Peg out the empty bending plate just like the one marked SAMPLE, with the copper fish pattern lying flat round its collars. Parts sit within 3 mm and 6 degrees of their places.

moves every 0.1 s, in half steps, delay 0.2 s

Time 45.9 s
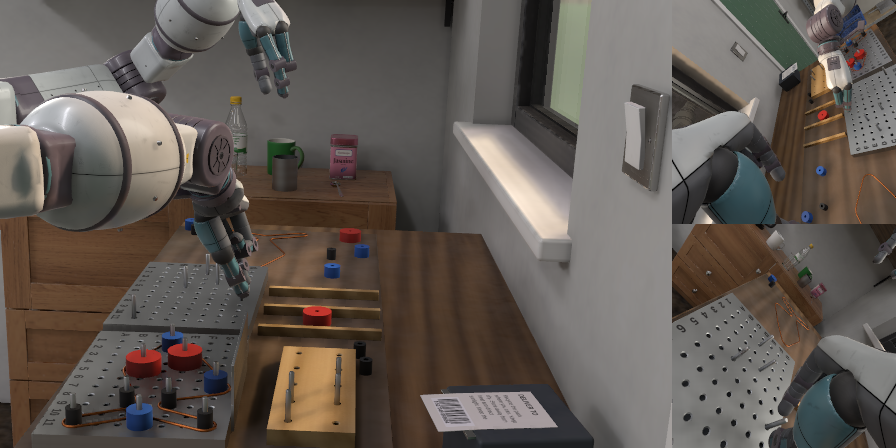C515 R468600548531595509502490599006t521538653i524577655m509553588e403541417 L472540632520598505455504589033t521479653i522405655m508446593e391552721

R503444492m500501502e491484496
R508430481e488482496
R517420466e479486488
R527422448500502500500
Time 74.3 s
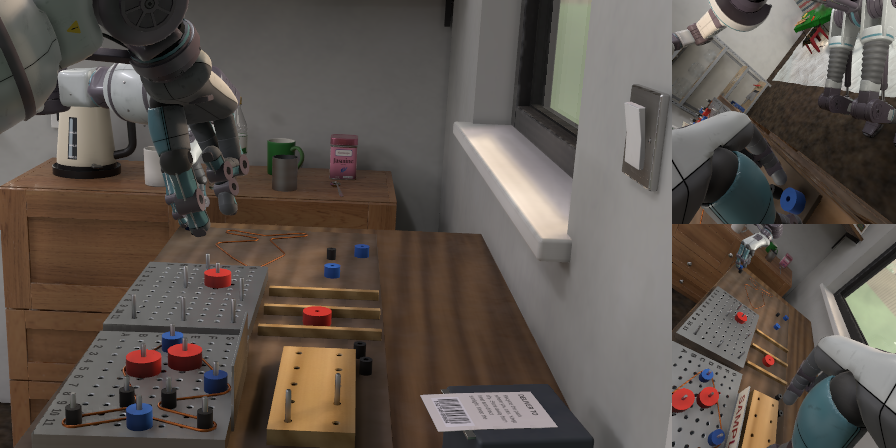C515 R469555468521598498527496596032t521522653i521595655m508554592e362543396 L433606659518598489537504593022t521471653i523412655m509446593e339557737

Lt500497500i501505500
Lt500497500i501505500
Lt500497500i501505500
Lt500496500i500505500
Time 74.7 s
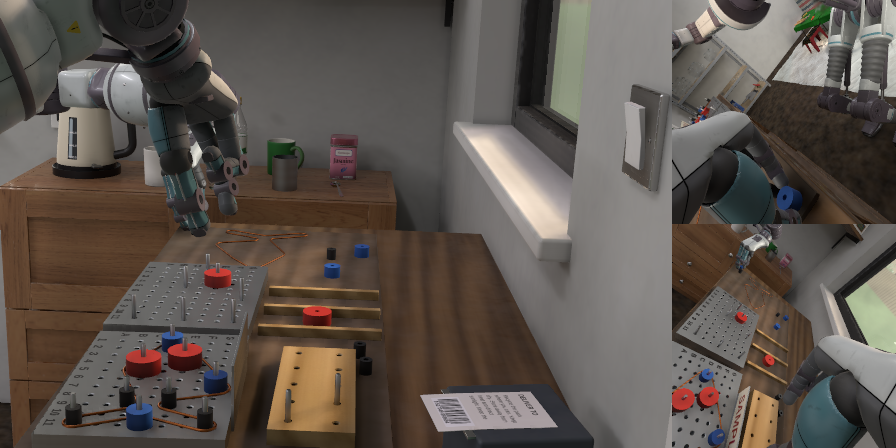C515 R469555468521598498527496596032t521522653i521595655m508554592e362543396 L433607659518598489537504593014t522466653i523419655m509446593e339557737

L500498500t500501500i500501500
L501484498t500497499i500503499m500500499
L502468494t500493498i501506498m500501496
L506452475
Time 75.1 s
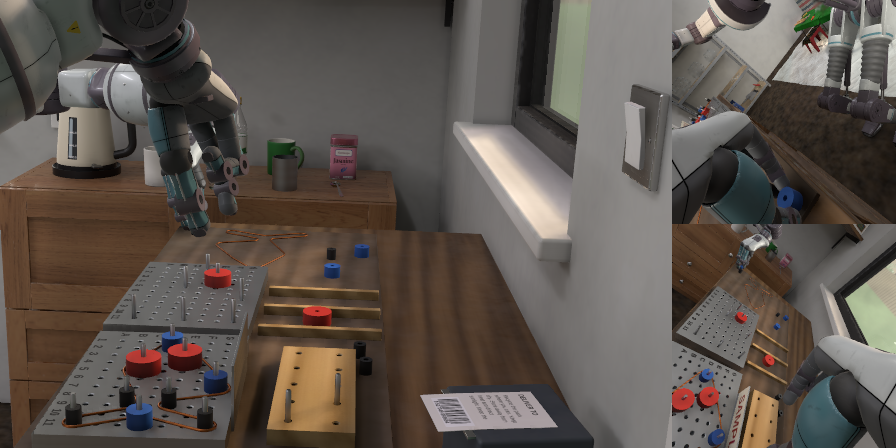C515 R469555468521598498527496596032t521522653i521595655m508554592e362543396 L433606659518598489537504593011t522465653i523422655m509446593e339557737

L510444451i501506499m500500496
L517446424m500500496
L523456406m500500496e588532487
L526466395i501506498m500500496
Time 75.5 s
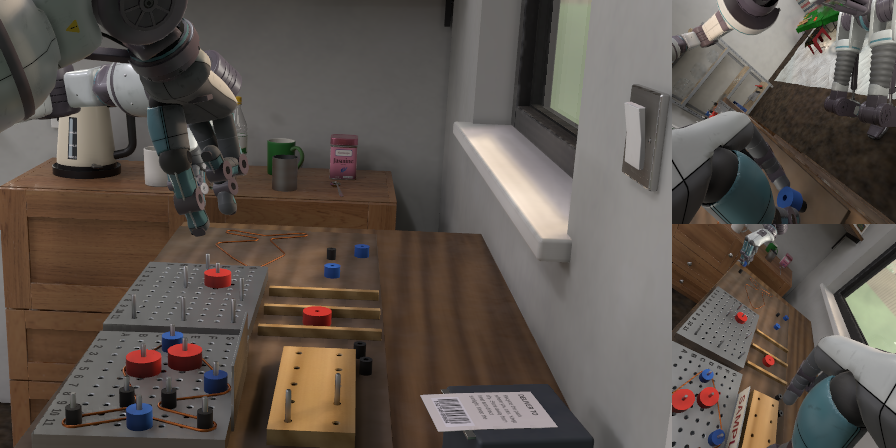C515 R469555468521598498527496596032t521522653i521595655m508554592e362543396 L435596652518598489537504593009t521464653i524422655m509446588e344559736

L527472394
L523478391m500500496
L523482391
L525488393t501493499m500500496e604520454
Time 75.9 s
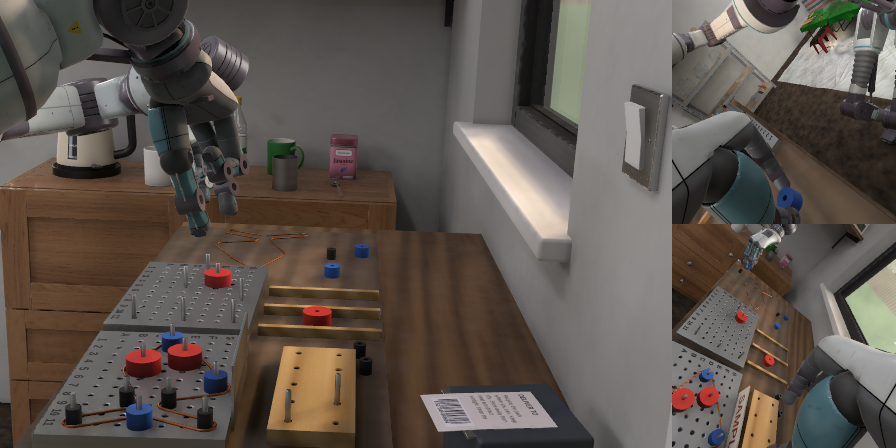C515 R469555468521598498527496596032t521522653i521595655m508554592e362544396 L440589629517598489537504593009t521464653i524423655m509446584e365567732

L526492391e599514450
L526496391m500499498e598514445
L525500390e596516438
L525504393e590516436
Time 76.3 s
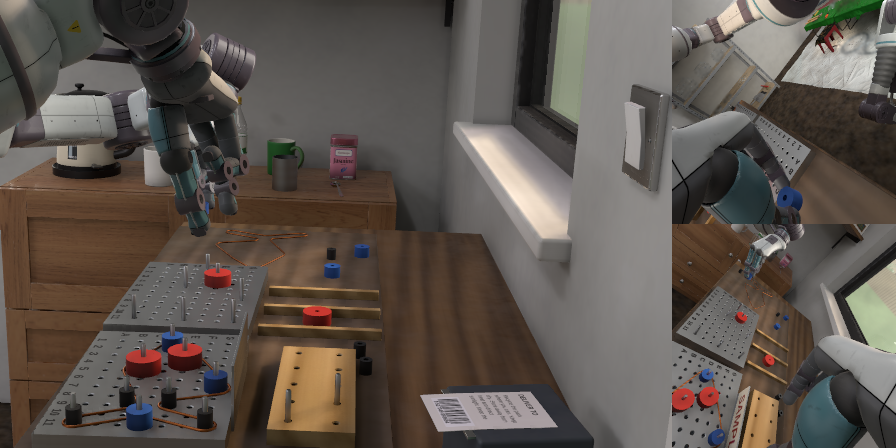C515 R469555468521598498527496596032t521522653i521595655m508554592e362543396 L445586606517598489537504593009t521464653i524422655m509446580e388572722

L523508399e580512436
L520516414e565514443
L516520430e548512453
L510524455
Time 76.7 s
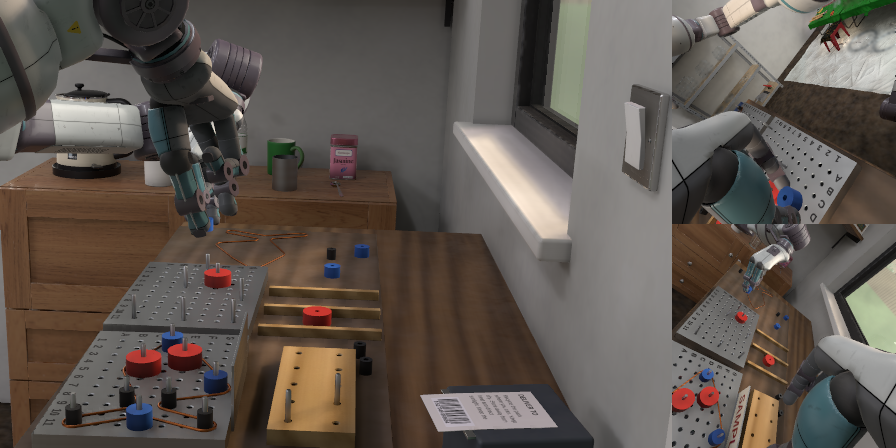C515 R469555468521598498527496596032t521522653i521595655m508554592e362543396 L450587584517598489537504593010t522464653i524422655m509445579e408574708

L506524477
L503516495
hold
L500500500
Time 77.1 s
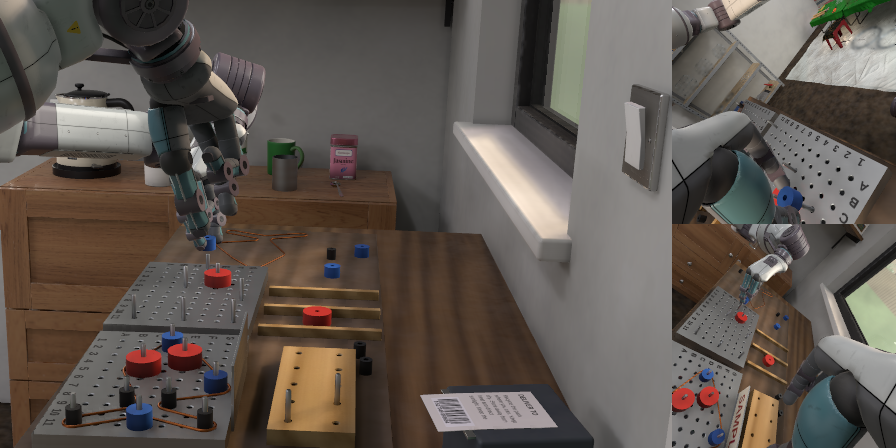C515 R469555468521598498527496596032t521522653i521595655m508554592e362543396 L452592575517598489537504593010t522464653i524422655m509445579e416577700

L500500500498500499500
L500500500
hold
L500504500
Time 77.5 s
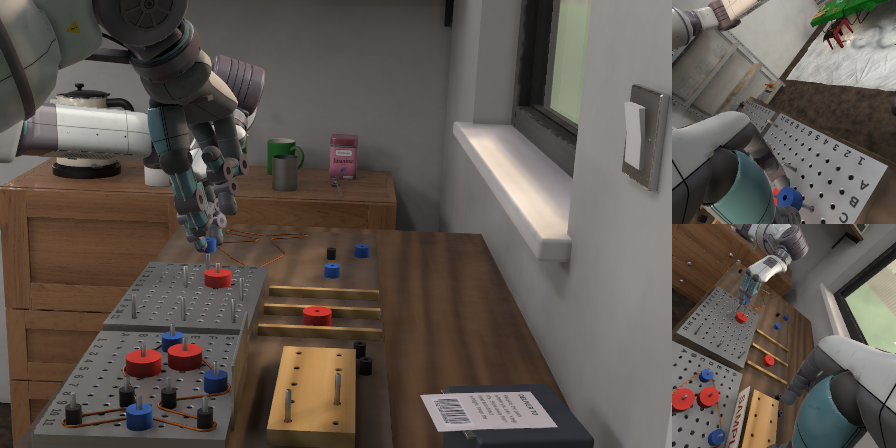C515 R469555468521598498527496596032t521522653i521595655m508554592e362543396 L452592575518598488537504593010t522464653i524422655m509445579e415577701

L501508498
L500512500
L500512500
L500508500
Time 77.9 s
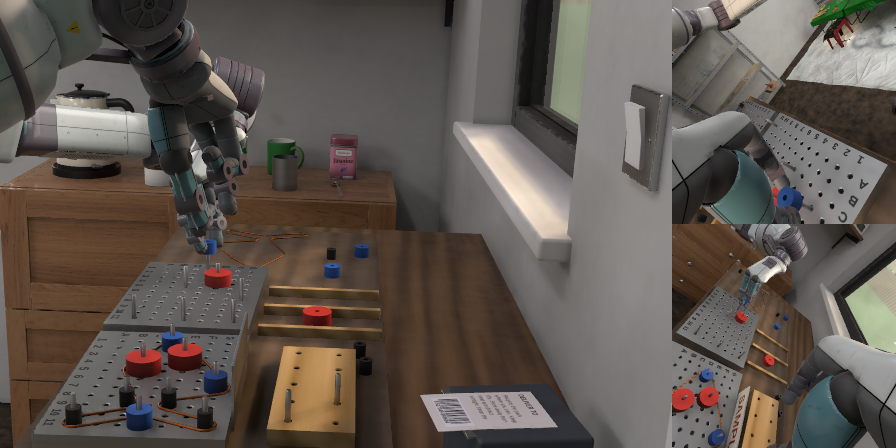C515 R469555468521598498527496596032t521522653i521595655m508554592e362543396 L452593575518598488537505593010t522464653i524422655m509445579e415578701

hold
hold
L500512500
L499524502
L499532502
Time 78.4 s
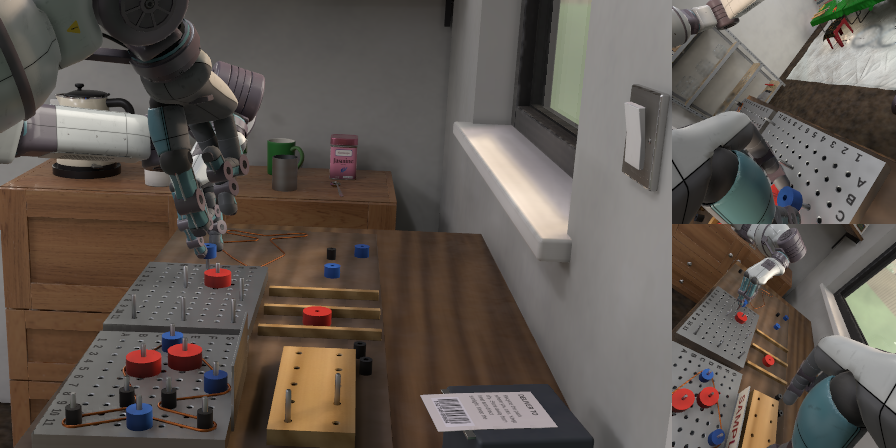C515 R469555468521598498527496596032t521522653i521595655m508554592e362543396 L452595575518598488537505593010t522464653i524422655m509445579e415579701

L500530500t501495499i500505499m500499500
L500522500t500498500i500502500
L500510500t500501500i500499500m500501500
Lm500501500
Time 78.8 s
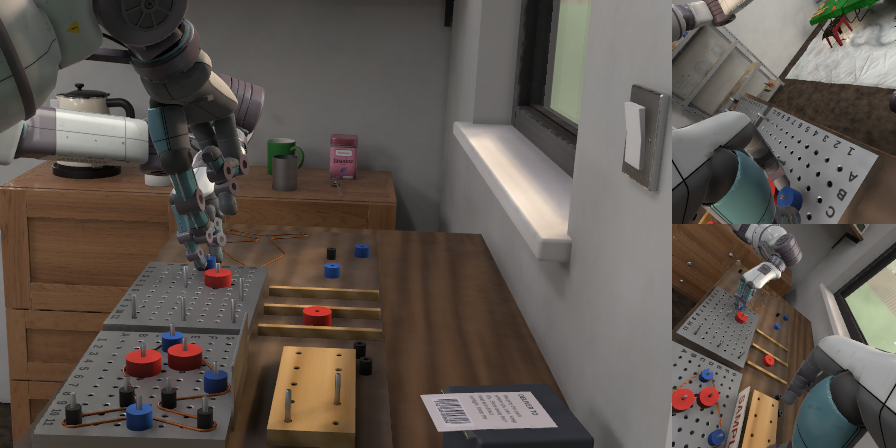C515 R469555468521598498527496596032t521522653i521595655m508554592e362543396 L452601575518598488537505593010t522464653i524422655m509445579e413582701

Lt500501500i500499500
Lt500501500i500499500
Lt500503500i500497500
Lt500505500i499495500m500500504
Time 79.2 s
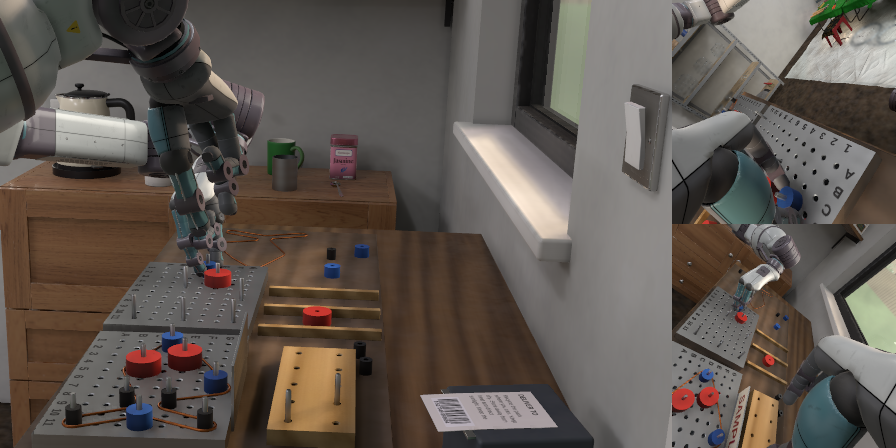C515 R469555468521598498527496596032t521522653i521595655m508554592e362543396 L452602575518598488537504593012t521465653i524421655m509445579e413582702

Lt500504500i499495500m500500507
Lm500499509
L500498500m500500508
L500486500m500500506
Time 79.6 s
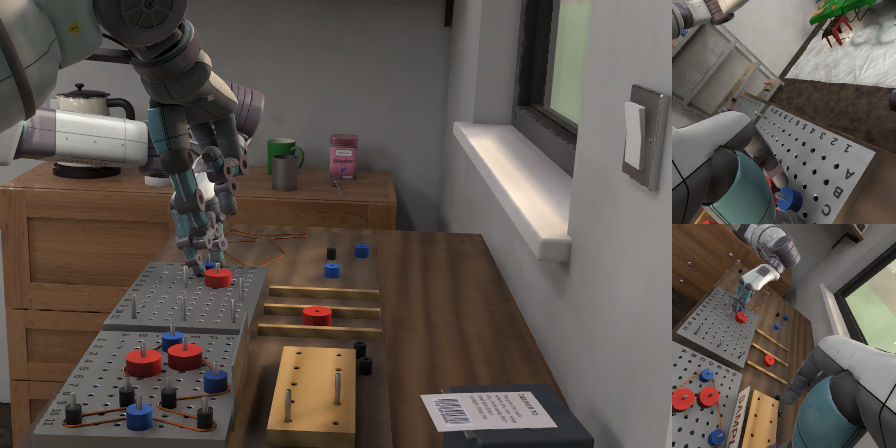C515 R469555468521598498527496596032t521522653i521595655m508554592e362543396 L452602575518598488537504593018t521469653i523416655m509446583e413582702

L502468501i500499500m500501504e508478499
L511446508500498500500t500502500i499498500m500500502
L524436517500496500500m500500502
L546444535500490500500i500499500
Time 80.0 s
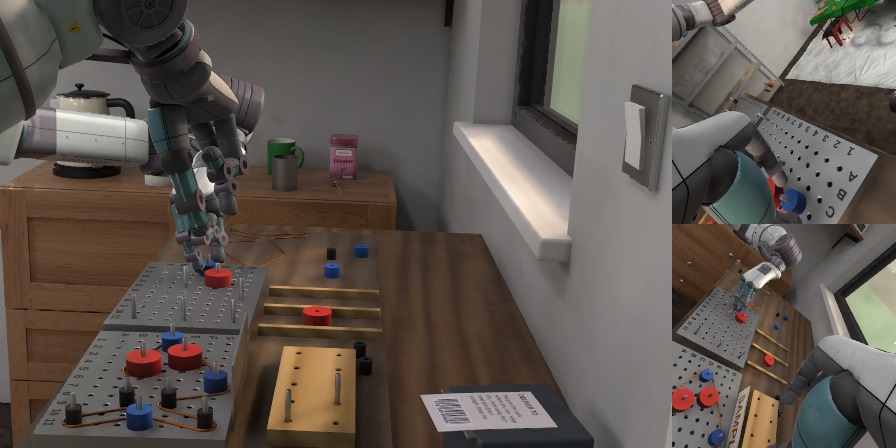C515 R469555468521598498527496596032t521522653i521595655m508554592e362543396 L452599575518598488537505593019t521470653i523414655m509446591e414580701

L568460553500486500500
L578478566502486501500e487482515
L583490566500484500500e487484515
L583498566500484500500
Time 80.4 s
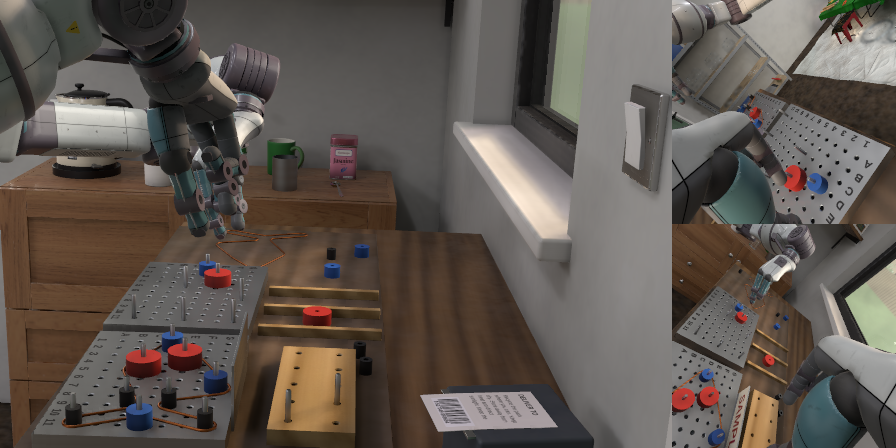C515 R469555468521598499527496596032t521522653i521595655m508554592e362543396 L462587582519598489531505595022t521471653i522413655m509446593e414575703

L583504566501484498500
L583510566501484498500
L583514566501484498500
L583518566501484498500e499496502
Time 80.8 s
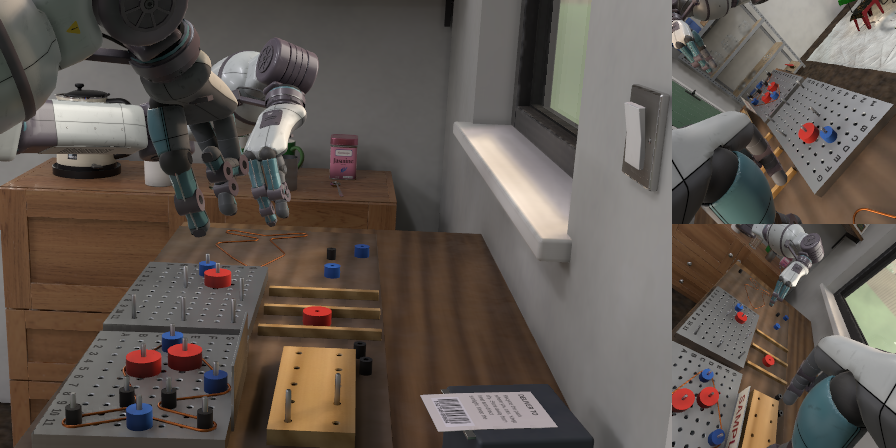C515 R469555468521598498527496596032t521522653i521595655m508554592e362544396 L479586597519598491520505598022t521471653i522413655m509446593e411574705

L582522564501484498500e500496500
L581528562501484498500e502502497
L576532559501484498500e503508495
L566534552501486498500e503508495
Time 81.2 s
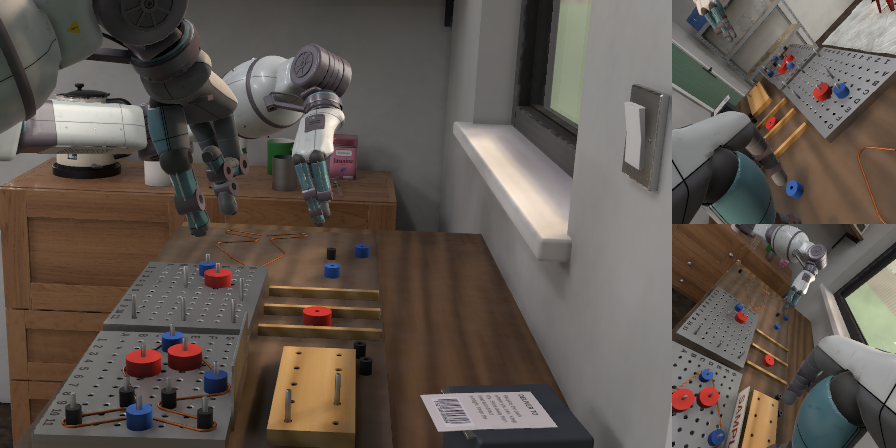C515 R469555468521598498527496596032t521522653i521595655m508554592e362543396 L497590611520598493509505599022t521472653i522413655m509446593e411574705

L553536540502490497500
L534534524502494497500
L516532512501496498500
L505520503
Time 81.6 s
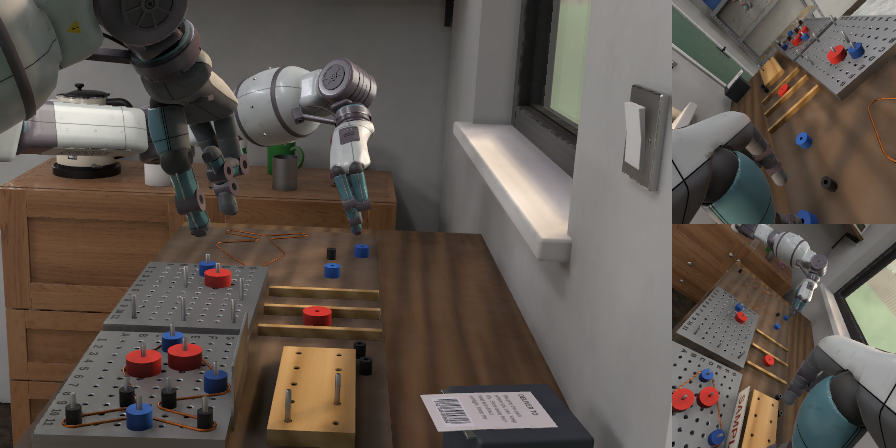C515 R469555468521598498527496596032t521522653i521595655m508554592e362543396 L511596622520598495500505600022t521472653i522413655m509446593e412576704

hold
L500500500
hold
L500502500
